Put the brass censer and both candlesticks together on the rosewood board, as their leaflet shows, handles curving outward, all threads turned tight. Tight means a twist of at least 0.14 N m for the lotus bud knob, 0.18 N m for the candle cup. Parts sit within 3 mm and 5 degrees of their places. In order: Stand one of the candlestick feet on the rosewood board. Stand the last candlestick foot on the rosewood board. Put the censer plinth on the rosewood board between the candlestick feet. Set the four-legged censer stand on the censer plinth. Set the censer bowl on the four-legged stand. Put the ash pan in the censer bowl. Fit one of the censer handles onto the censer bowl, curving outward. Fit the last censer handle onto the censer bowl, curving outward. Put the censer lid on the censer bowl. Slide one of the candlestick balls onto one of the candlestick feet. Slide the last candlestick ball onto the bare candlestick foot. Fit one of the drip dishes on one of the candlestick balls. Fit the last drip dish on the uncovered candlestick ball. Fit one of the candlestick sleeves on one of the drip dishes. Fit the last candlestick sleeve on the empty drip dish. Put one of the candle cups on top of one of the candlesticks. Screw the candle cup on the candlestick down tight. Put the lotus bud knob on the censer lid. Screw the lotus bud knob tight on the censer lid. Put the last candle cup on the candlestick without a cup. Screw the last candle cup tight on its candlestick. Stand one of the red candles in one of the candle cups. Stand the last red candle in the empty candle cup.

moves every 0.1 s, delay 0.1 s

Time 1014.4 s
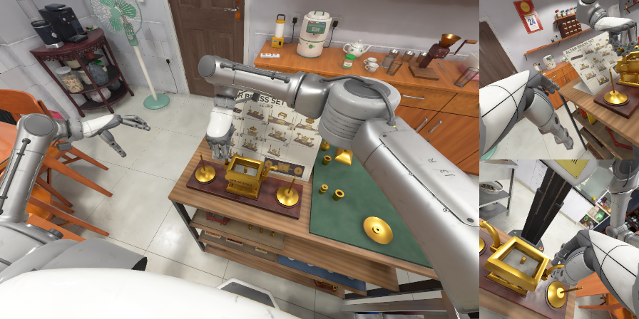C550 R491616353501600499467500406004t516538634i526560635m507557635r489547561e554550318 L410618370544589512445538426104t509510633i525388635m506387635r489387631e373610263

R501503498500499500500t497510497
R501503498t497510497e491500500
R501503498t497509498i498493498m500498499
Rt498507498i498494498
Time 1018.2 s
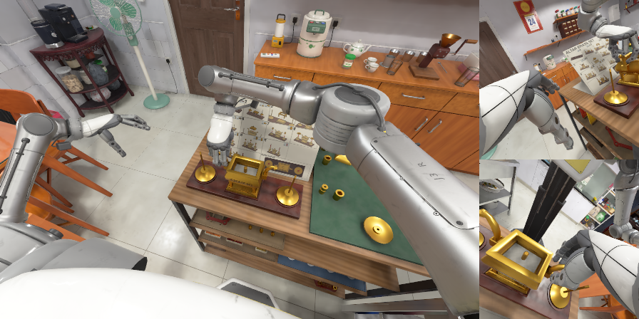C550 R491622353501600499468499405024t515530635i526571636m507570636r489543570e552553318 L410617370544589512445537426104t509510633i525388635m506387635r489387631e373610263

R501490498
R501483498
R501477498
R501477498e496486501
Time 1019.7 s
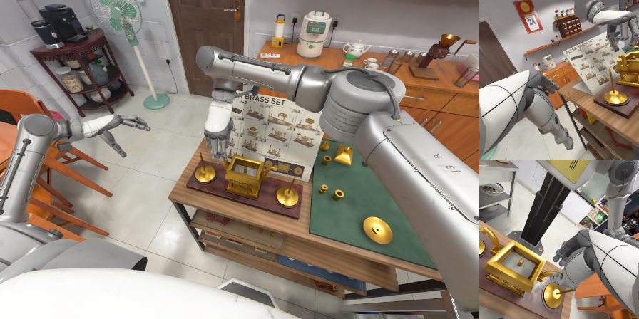C550 R491611353501600499468499405024t515531635i526571636m507570636r489543571e554547318 L410618370544589512445538426104t509510633i525388635m506387635r489387631e373610263

R518472496500507500500t499493500i500506500m500507500
R531473494500512501500e544481500
R542483492500516501500
R546493492500518500500
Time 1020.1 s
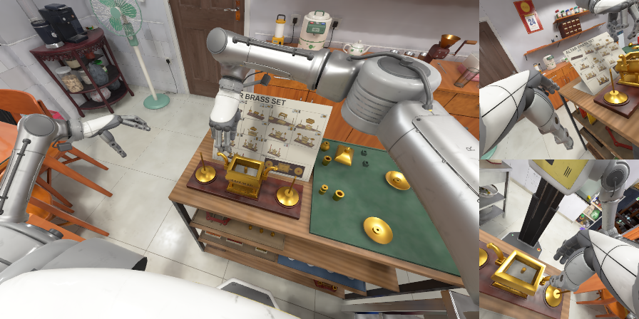C550 R497601352501600499459500409036t514524635i526577636m507577636r489543571e566540318 L410618369544589512445538426104t509510633i525388635m506387635r489387631e374610263

R546498492499519500500
R545499492499519500500e555497485
R545500491499519501500e553494482
R546499491499519501500
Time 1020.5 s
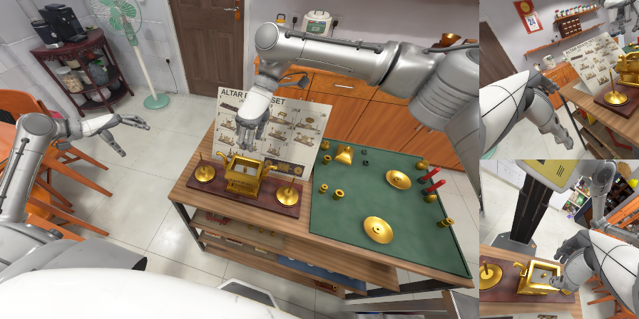C550 R516599349501600499436500423038t514524635i526577636m507578636r489543571e591537313 L410617370544589512445538426104t509510633i525388635m506387635r489387631e373610263

R546499492500519500500
R546500492500518500500
R545499492500518500500e541495473
R545499492499518500500e538493471
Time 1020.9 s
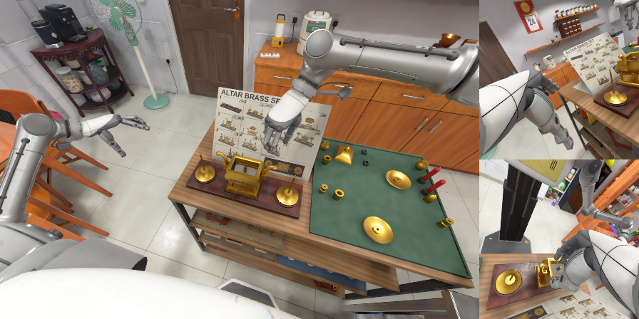C550 R535599346500600499417500444038t514524635i526577636m507578636r489543571e613535303 L410617370544589512445538426104t509510633i525388635m506387635r489387631e373610263

R544499493499518500500e535494470
R542500495500518500500e531496471
R540499498500519500500e527496472
R539499501500519500500e523496474
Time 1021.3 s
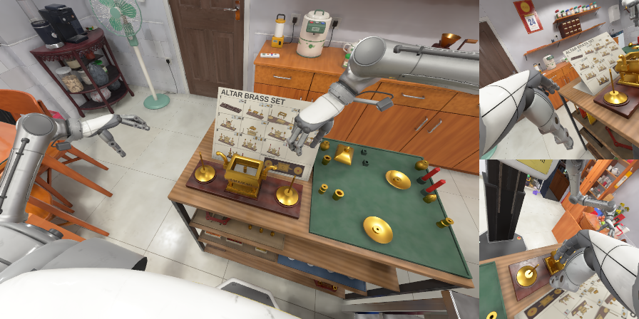C550 R553599344500600499405500468038t514524635i526577636m507578636r489543571e629531289 L410617370544589512445538426104t509510633i525388635m506387635r489387631e373610263

R538500504500518500500e519498477
R536500506500518500500e516498479
R534499509500518500500e512497483
R533499511500518500500e510496484
